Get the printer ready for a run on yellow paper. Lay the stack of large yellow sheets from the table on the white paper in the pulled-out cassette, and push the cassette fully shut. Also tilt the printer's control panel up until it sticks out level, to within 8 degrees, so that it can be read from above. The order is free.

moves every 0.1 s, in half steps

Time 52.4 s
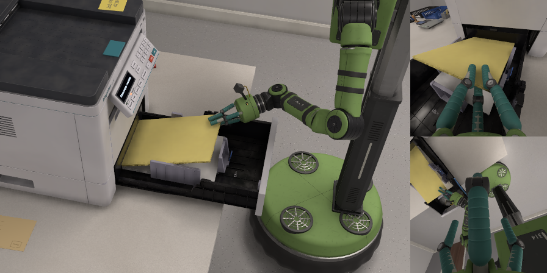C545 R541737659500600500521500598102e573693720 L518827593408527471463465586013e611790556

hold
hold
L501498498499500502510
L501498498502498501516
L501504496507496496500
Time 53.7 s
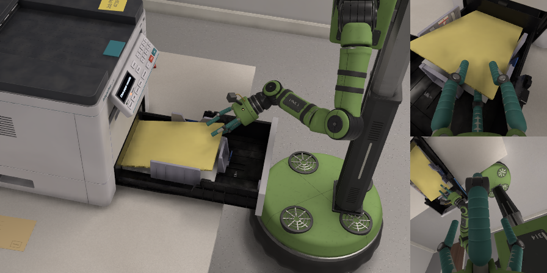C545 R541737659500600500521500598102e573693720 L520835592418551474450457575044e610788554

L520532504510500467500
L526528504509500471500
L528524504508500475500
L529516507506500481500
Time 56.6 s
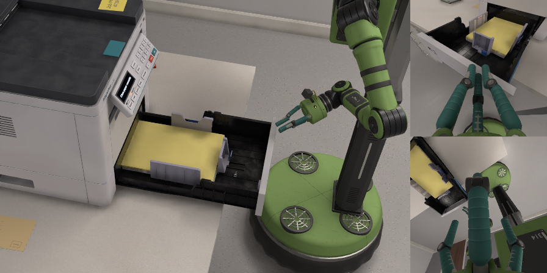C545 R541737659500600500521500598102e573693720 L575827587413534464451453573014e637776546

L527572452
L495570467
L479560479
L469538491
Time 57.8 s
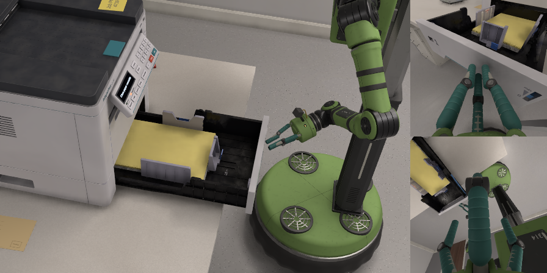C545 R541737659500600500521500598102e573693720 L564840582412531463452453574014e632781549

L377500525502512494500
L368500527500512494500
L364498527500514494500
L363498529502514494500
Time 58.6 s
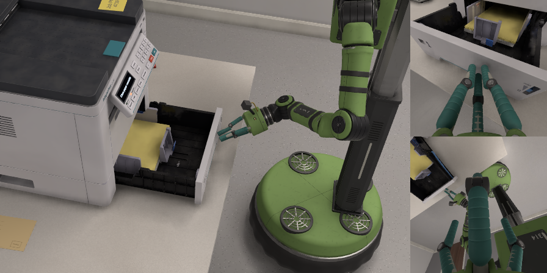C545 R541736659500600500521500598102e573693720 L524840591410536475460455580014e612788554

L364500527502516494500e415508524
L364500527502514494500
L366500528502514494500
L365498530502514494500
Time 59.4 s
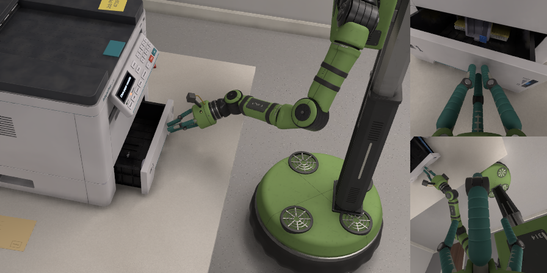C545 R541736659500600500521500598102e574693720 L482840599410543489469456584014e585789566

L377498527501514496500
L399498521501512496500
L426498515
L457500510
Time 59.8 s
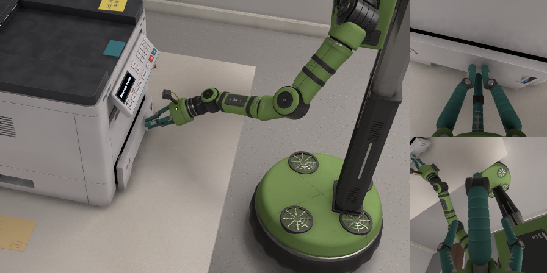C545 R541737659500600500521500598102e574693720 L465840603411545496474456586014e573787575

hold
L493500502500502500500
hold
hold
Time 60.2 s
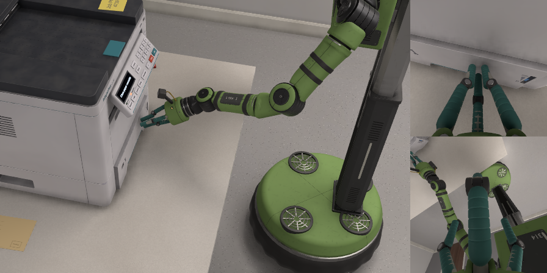C545 R541737659500600500521500598102e573693720 L463840603411545497474456586014e571786577

hold
L498500501
L493500502
L489500503
L484500504
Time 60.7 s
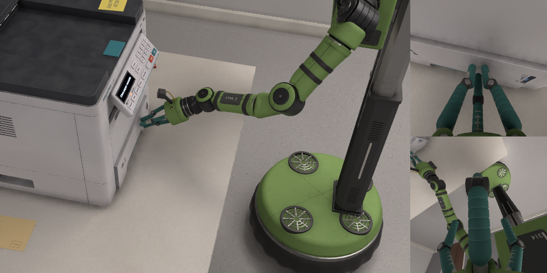C545 R541737659500600500521500598102e573693720 L462839604411545497475456586014e570786577

L484500505502500501500
L486502504
L486500504
L487500502
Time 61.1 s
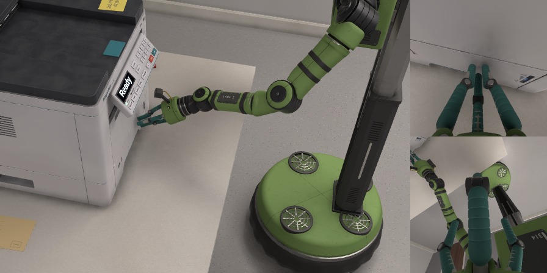C545 R541737659500600500521500598102e573693720 L460840604411545497475455586014e569785580

L482500503
L479500502
L477502501
L473502500
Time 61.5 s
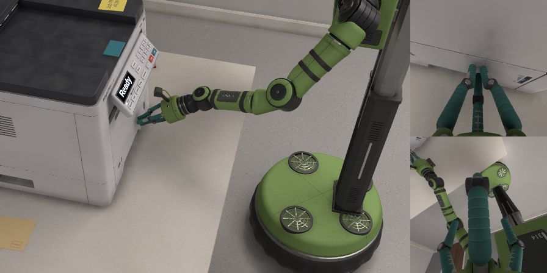C545 R542736659500600500521500598102e573693720 L459839606411545498476455586013e568785581

L471504498501498498500
hold
L492508498501500498500
hold
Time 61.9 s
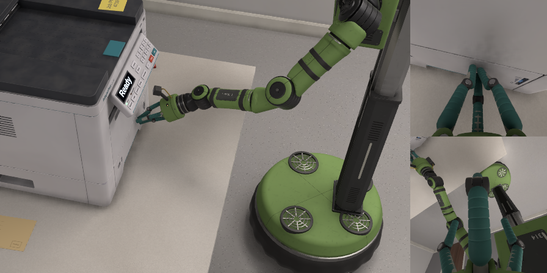C545 R542736660500600500521500598102e573693720 L459839607411545498476455586012e567785582

hold
hold
hold
hold
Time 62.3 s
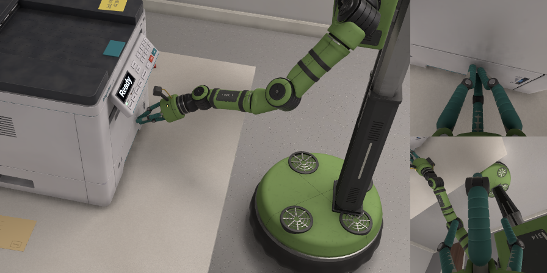C545 R542736659500600500521500598102e573693720 L459839606411545499476455586012e568785581

L501504496
L512498493500500500495
L535482488498500506500
L560460483497498516494
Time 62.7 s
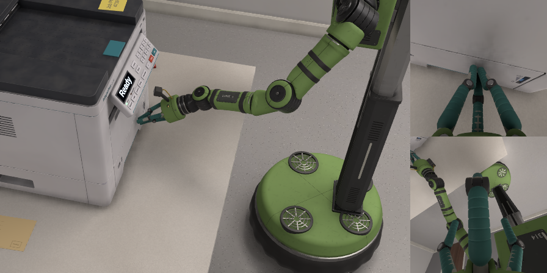C545 R540737659500600500521500598102e573693720 L460839606411545499476455586008e569785579

L574432477498498529500
L573408474498498541490
L551392478498498547500
L527386485499498552500
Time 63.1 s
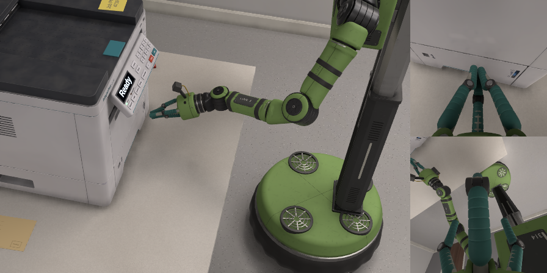C545 R541736659500600500521500598102e573693720 L471827602404529497483452586007e581788568

L506382494498498554500
L494380500498500554500
L484378504499500552500
L475380505499500546500
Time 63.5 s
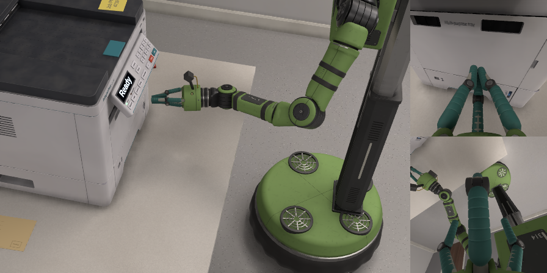C545 R541737659500600500521500598102e573693720 L471809602400501497497450587007e585790567

L467392507499500537500
L464406508498500527500
L473426506
L486438504500500508500
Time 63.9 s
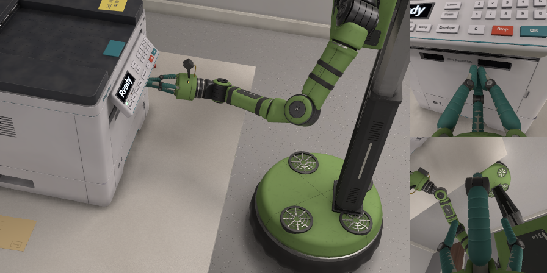C545 R541737659500600500521500598102e573693720 L466793603401484497505451587007e581789569

L502448501
L511452497
L518458495
L525448495e507484471
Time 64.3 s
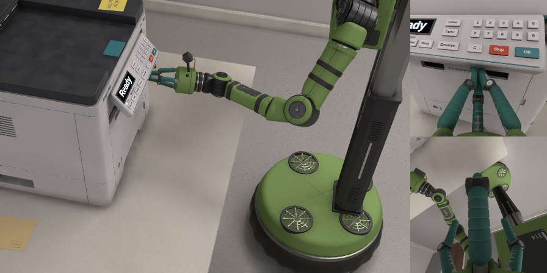C545 R540737659500600500521500598102e573693720 L466788603401485497505450587007e581788566

L530438492
L530432492
L523432494
L514438496
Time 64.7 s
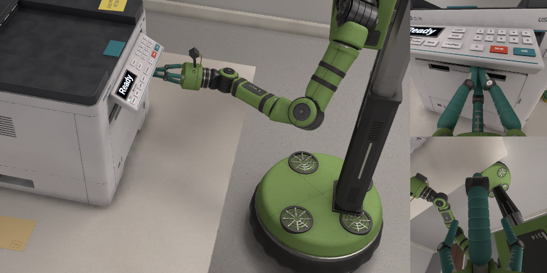C545 R541737659500600500521500598102e574693720 L471783602401486497504450587007e584785562

L507444498
L502450499
L500458500
L500468500
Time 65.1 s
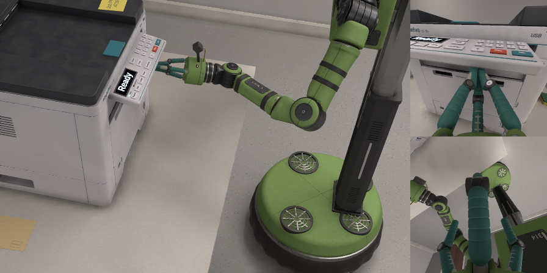C545 R541737659500600500521500598102e573693720 L473777601401484496505451587007e584784559

L500472500
hold
hold
hold
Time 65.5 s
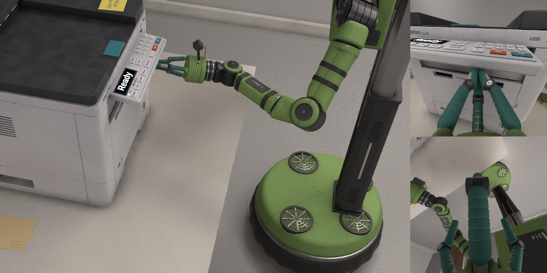C545 R540737659500600500521500598102e573693720 L473776601401485497505450587007e584783559

hold
hold
L502486499498500506508
L511488497498500506524
L540494493499500504500
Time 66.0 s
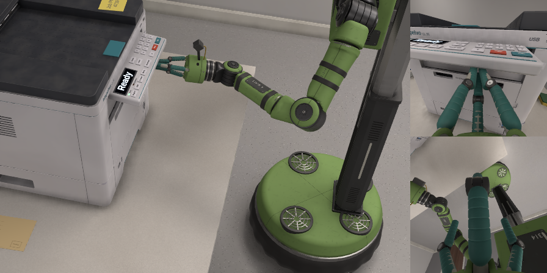C545 R540737659500600500521500598102e573693720 L474775601401484497505451587016e584783558

L572504484499500498540
L606514480500500492529
L629520475500502485540
L635516474502502486529
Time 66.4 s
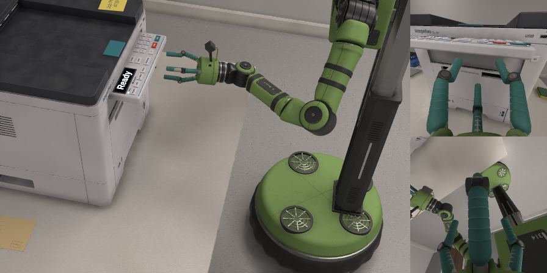C545 R540737659500600500521500598102e573693720 L486776598401488496503451587076e592780551

L623528475501502484524
L594528481500500485500
L567524485502498488500
L540516491500498492500
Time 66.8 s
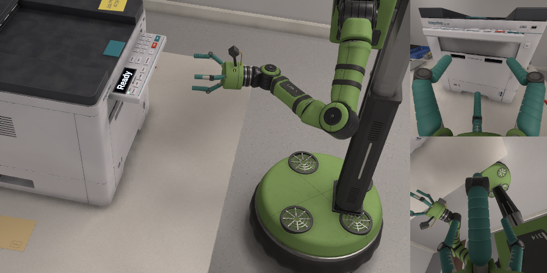C545 R541737659500600500521500598102e573693720 L502779595400496497500451587100e602772541

L523510494
hold
hold
L500502500
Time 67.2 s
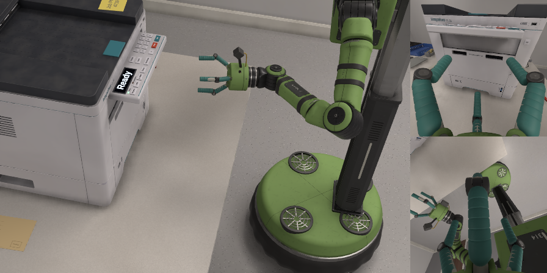C545 R541737659500600500521500598102e573693720 L505780594400498497498451587100e603771540

hold
hold
hold
hold
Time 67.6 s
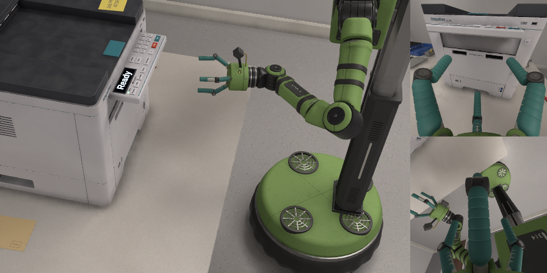C545 R541737659500600500521500598102e573693720 L505780594400498497498451587100e603771540

hold
hold
hold
hold
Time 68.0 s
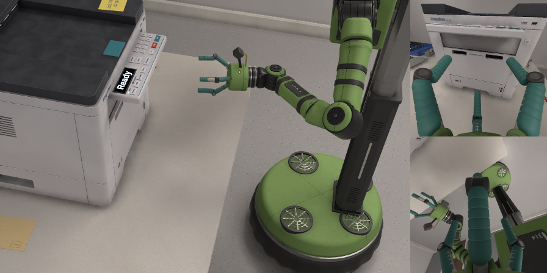C545 R541737659500600500521500598102e573693720 L505780594400498497498451587100e603771540

hold
hold
hold
hold
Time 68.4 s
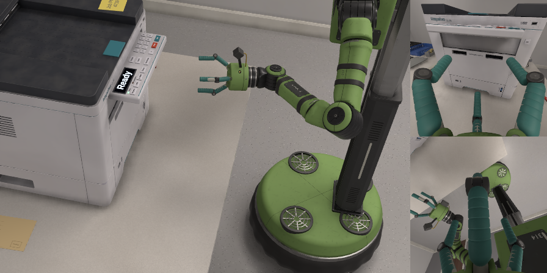C545 R541737659500600500521500598102e573693720 L505780594400498497498451587100e603771540

done
